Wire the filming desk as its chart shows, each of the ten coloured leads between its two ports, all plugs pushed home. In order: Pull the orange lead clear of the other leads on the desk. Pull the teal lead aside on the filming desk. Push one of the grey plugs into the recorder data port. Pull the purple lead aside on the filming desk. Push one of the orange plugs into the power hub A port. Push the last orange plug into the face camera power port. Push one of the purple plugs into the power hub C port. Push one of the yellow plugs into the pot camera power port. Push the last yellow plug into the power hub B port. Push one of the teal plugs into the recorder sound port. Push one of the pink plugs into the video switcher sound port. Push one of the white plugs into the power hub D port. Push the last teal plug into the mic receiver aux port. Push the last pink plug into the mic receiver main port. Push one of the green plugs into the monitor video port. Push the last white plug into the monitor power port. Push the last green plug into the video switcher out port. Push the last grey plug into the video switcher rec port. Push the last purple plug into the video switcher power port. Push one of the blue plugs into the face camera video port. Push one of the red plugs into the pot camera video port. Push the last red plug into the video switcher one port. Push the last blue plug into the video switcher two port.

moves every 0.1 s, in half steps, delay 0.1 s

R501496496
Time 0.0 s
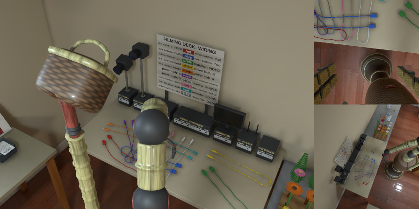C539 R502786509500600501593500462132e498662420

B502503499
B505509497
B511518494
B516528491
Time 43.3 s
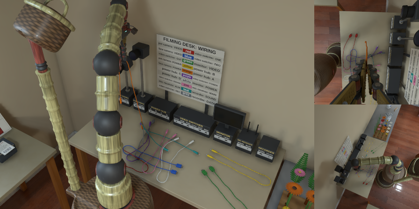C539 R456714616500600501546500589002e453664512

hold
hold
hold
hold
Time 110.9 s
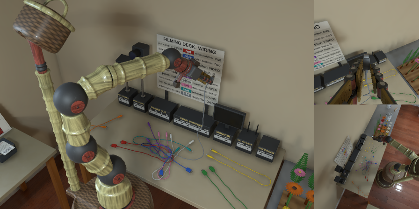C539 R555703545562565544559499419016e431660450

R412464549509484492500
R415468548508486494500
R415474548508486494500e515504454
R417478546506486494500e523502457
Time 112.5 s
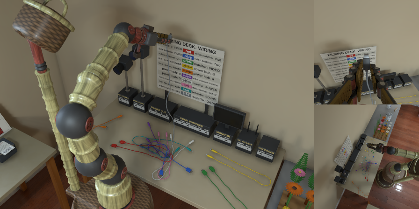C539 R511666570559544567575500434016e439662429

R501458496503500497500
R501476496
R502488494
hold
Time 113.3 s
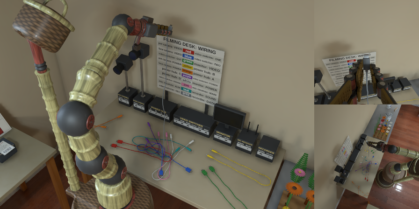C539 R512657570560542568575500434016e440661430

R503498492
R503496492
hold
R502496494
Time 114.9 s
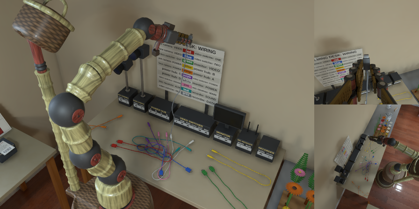C539 R538665559563550559568501427016e431659443

R596526458494512506500
R595526455492512506500
R594530457492514506500
R592532457493514508500
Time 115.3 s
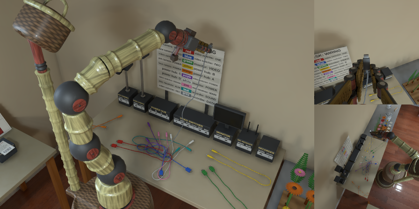C539 R559671551565556552562500422016e436656454

R592536459493512508500
R589540460493512508500
R587544459493512508500
R585546461492512510500
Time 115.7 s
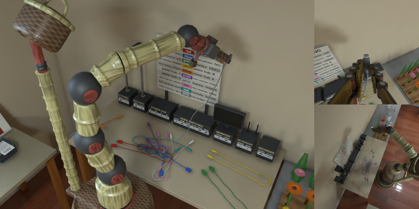C539 R579680542564563543555501417016e447655464

R582550462492512512500
R582552462492510512500
R580554461492510510500
R576556462492510510500
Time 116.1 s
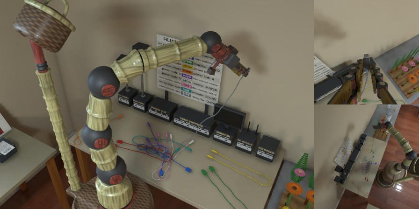C539 R597691534560572535549501413016e462655471

R573556463492510512500
R575554464492510512500
R575556464492512512500
R575558466494512513500
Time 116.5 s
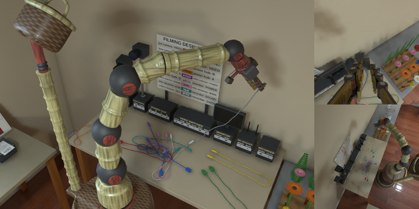C539 R615704526555579526542500409016e481659476

R573556465494510511500
R571554464494508511500
R568552466494510511500
R565550469494510511500
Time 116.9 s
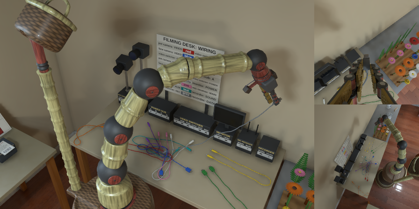C539 R632718518548586519535501407016e500666479

R561546469495508509500
R556544472497508508500
R551542475498508506500
R549540474498506506500
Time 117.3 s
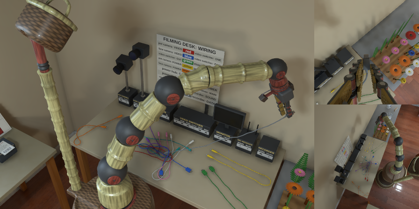C539 R646729512542590513529501404016e516676480

R546538475498506506500
R544538476498506506500
R536532480497504503500
R526522485497504501500
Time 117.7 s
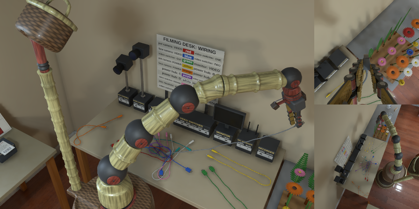C539 R657738506537592510525501403016e529686480

R509508492
hold
R494492500
hold
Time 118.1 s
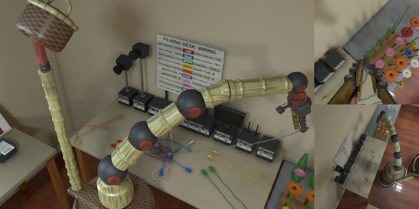C539 R659740505537592509524500403016e530687480

hold
hold
R496496501
R493496502
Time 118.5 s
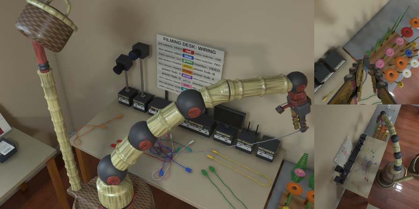C539 R660741505537593509524500403016e531688480

hold
hold
hold
hold
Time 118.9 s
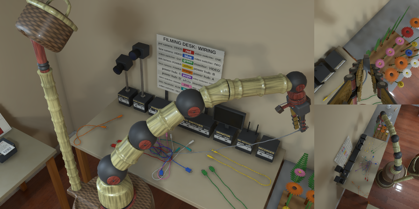C539 R659741506537592509524500403016e531688481

R485514501496500501500
R471532505489500501500
R459552510482500503500
R454562512478500503500
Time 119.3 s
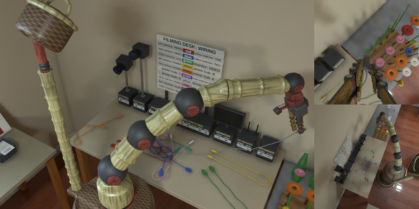C539 R656746506536593504524495403016e527685483

R459574510478500503500
R469578505478502503500
R482582498478502503500
R491586495480502502500
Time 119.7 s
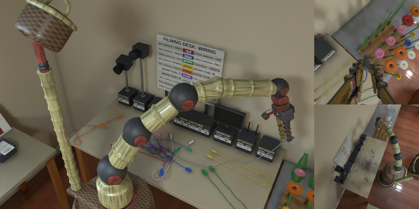C539 R649763509534593488523480405016e526687488

R494586494480502502500
R496582494480502502500
R496580494481502500500
R496576494483502501500
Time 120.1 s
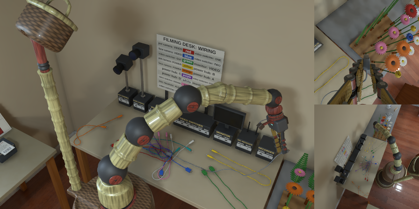C539 R649783507531591474522466408016e531695493

R495558496487502500500
R497540497492502499500
R497516497496500501500
hold
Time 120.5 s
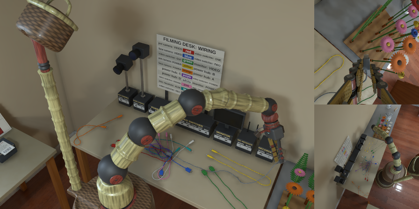C539 R649796507530589466521459411016e534700496

R496494499
hold
hold
hold
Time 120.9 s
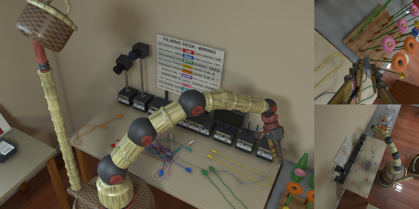C539 R649796507530589465522458412016e534700496

hold
R494494498
hold
hold
hold
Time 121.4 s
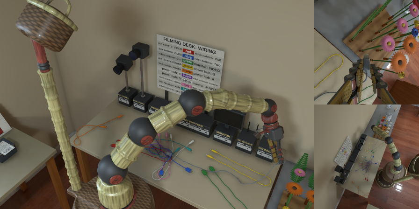C539 R649795507530589465522458412016e534700496

hold
R497476497506502496500
R497454495511502493500
R497428491516504489500
R496416488521506486500
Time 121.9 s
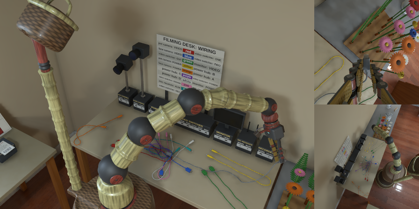C539 R649791507532589468520461410016e532696495

R497408489522506484500
R500410487522506484500
R509418484523508482500
R520430479521508482500
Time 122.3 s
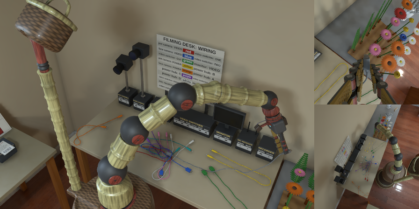C539 R649773504542589481512474404016e522685487

R528452473516508484500
R533468471513508485500
R535482471511506487500
R532488473508506490500
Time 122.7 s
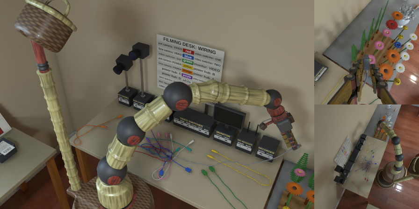C539 R655762498552585489503486401016e519681482

R528492473505506491500
R529492476506506489500
R527494475506504489500
R528494473505504491500
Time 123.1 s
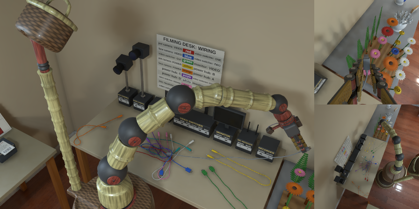C539 R663761493557582491498491400016e522683480

R530494474505506491500
R529494476506506489500
R529494476506506489500
R526494477505506491500
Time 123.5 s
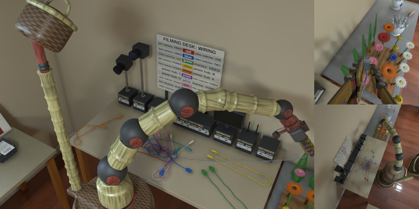C539 R670761487562578492493496400016e525685477

R524492478505504491500
R521492482505504491500
R511494487
hold
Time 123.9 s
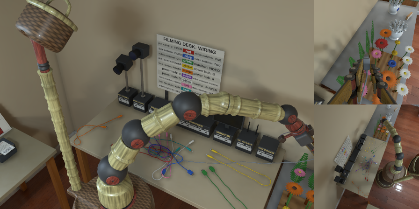C539 R676760482567574493489500401016e528687475

hold
hold
hold
hold
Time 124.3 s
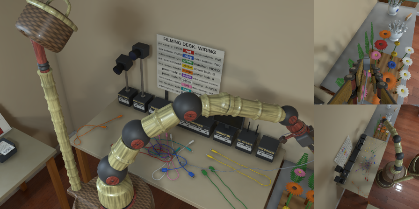C539 R676760482567574493489500401016e528687475

hold
hold
hold
R475494506499496502500
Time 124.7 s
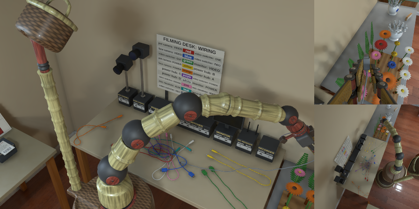C539 R677760482567574493489500401016e528687475

R449492515501492504500
R421486522502486507500
R403482527501482511500
R391484531500480513500
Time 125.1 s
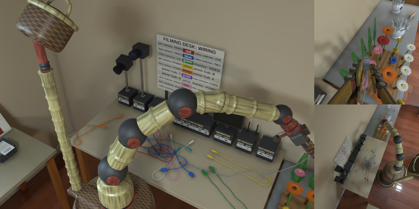C539 R664759486565576498497500400016e516678474

R388486535500478513500
R386490534499476515500
R386496534499476516500
R390518533499474516500
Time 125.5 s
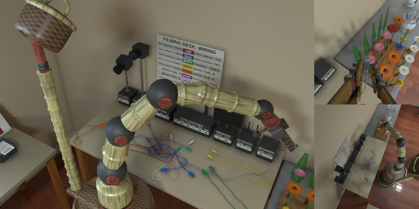C539 R640757494558581508513500401016e499669474

R400542530499474516500
R421576522497474516500
R444598515497474516500
R459610510498476514500
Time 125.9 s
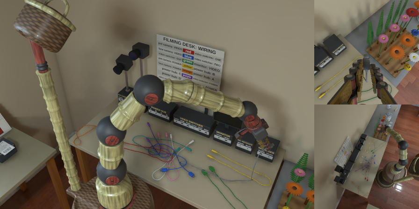C539 R621769500546587516532500405016e496668473

R465610510496476511500
R471610518494476513500
R484604530494474513500
R506592551494472513500
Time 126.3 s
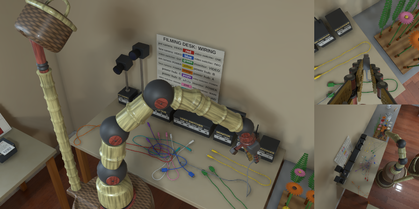C539 R615795504534592520549501413016e507676476

R528580568494472513500
R543566580492472510500
R550554586493472508500
R551546586491474508500
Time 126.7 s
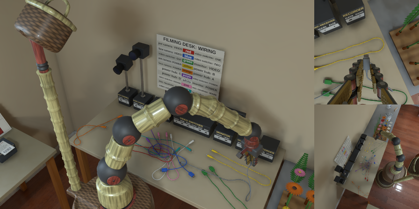C539 R624812519520596520566502425016e526691486

R552544585491474508500
R551546582492476506500
R548550577494478504500
R541550566495482503500
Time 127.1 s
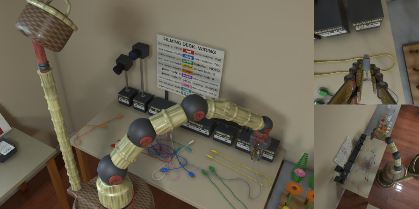C539 R636824538509598515579502439016e541712498

R534548557496486501500
R525546544498492499500
R518544535500496500500
R513536523
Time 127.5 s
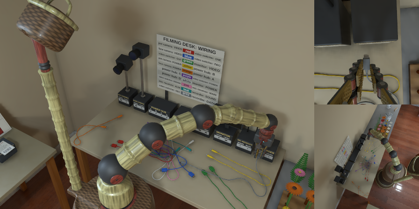C539 R643834549505599513585502447016e547727504

R510528516
R504514508501500498500
hold
hold
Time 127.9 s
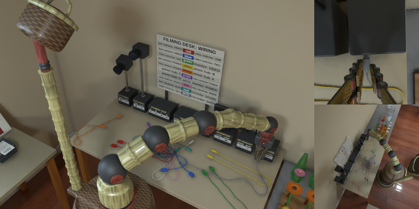C539 R646841553505599513585502447016e550736506

hold
R497494503496498501500
R500494506489498501500
R499494508485498501500
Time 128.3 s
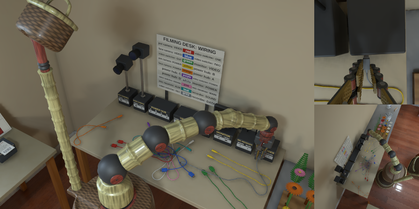C539 R646841553505599511585501448016e550738508

R499494508487498500500
R501494509492500499500
R503496511494500500500
R507496517
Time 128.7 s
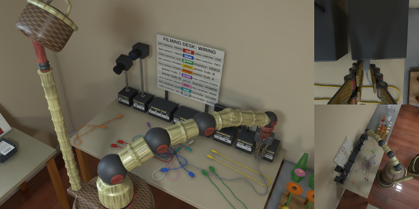C539 R646840555504600502586498449016e551743511

R508498520
R506498515503500497500
hold
R499498504
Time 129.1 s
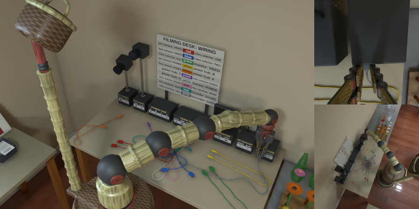C539 R647840556503600500586498449016e552750513

R495498496
hold
R495498496
hold
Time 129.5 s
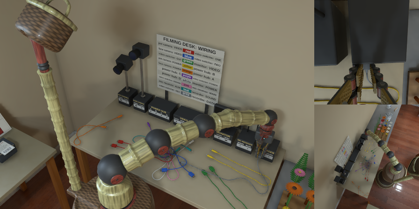C539 R647840556504600501586497449016e551746512

R494498498
hold
R496498501
R496498501500500500513
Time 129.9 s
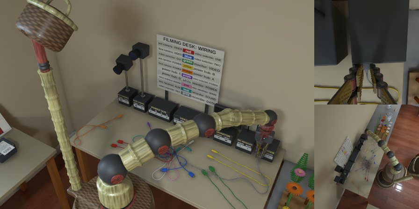C539 R647840556504600501586497449016e551746512

hold
hold
hold
hold
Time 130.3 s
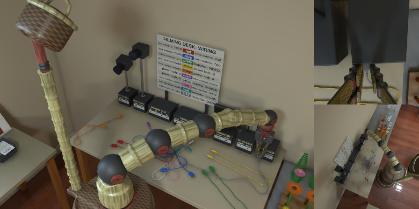C539 R647840556504600501586497449016e551746512

R496498499
hold
hold
R493490496
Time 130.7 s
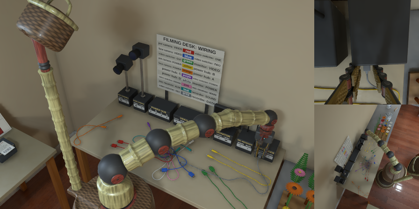C539 R648841556504600501586497449029e551746512

R487478487
R478462478
R455456477502508501500
R427462478502518501507
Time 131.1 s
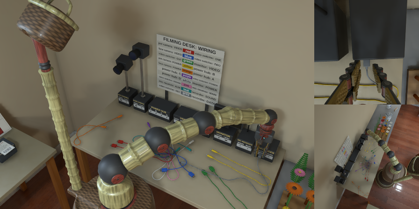C539 R646837554504600501586497449029e550739511

R403474493499526502500
R389482512499534502500
R384490521499538502500
R381490522499540504500
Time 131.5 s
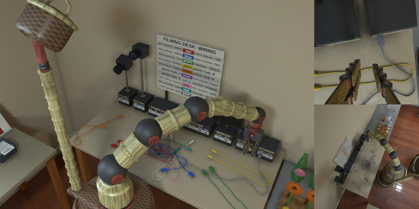C539 R623832554504600502572498430030e535712510

R381488522499540504500
R382486520499538502500
R380488519499538502500
R379488521501540504500
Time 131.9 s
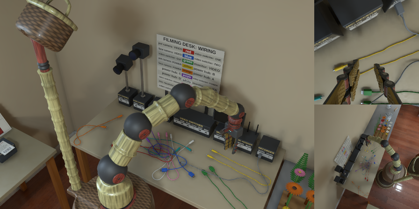C539 R598830559504600500548498412036e521699512

R381488524501540504500
R381488522499538502500
R381490522499538502500
R381490522501540504500
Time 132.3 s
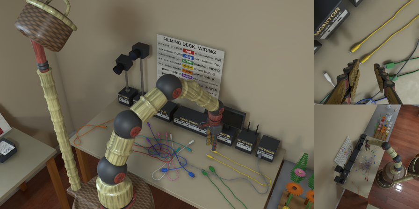C539 R575829564504600500524499403036e510692513

R381488522501540504500
R381488522501538503500
R383488523501538503500
R381490522501540503500
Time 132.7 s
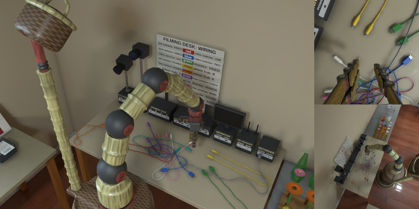C539 R546827570502600500490500400036e493683514

R383490523501540503500
R383490523501538503500
R391496519501536503500
R404504517501532503500
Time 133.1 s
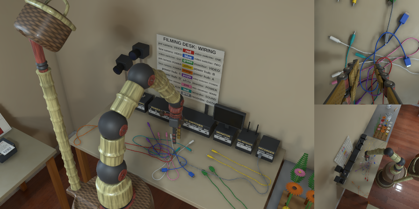C539 R523825575502600500465501406036e483680515

R433516512501524504500
R468526508501512503500
R491524501501504503500
hold
